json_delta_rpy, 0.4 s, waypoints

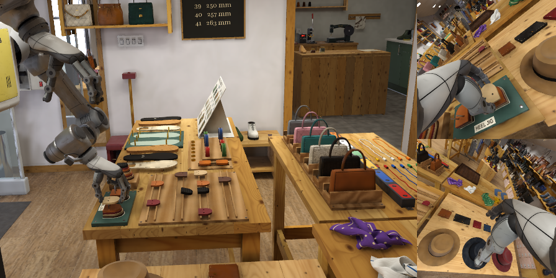R 528 -240 1337, 0 0 -100, 100 0 0, 104, tips 9 -10 133, 25 112 135, 7 113 135, -11 113 131. L 432 84 930, 0 0 -100, -96 -29 0, 48, tips 13 -18 134, 26 -82 135, 7 -82 135, -11 -47 60. Base. Camera 1045 -1108 1521, -22 93 -29, 97 22 -3

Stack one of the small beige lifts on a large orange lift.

{"right": {"position": {"x": 0.1, "y": 0.2, "z": 0.0}}, "left": {"position": {"x": 0.3, "y": 0.4, "z": -18.4}, "rotation": {"roll": -0.1, "pitch": -0.1, "yaw": 0.0}, "grip": 0.32, "thumb": {"thumb_x": 0.8, "thumb_y": -10.4, "thumb_z": -1.7}, "index": {"index_x": -0.6, "index_y": 5.1, "index_z": -0.8}, "middle": {"middle_x": -0.1, "middle_y": 5.5, "middle_z": -1.2}, "ring": {"ring_x": 0.0, "ring_y": 0.6, "ring_z": -0.1}}, "base": {"forward": 0.1, "left": -0.2, "turn_left": 0.0}}
